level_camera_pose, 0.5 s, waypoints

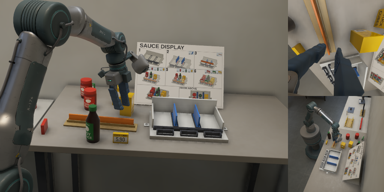R -50 487 1091, 20 98 5, 51 -14 85, 30. Base. Camera 581, 2 38 92, 100 -5 0
R487622523520598505551486585030 B500500500

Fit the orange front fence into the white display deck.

R467625520557582497513495599030
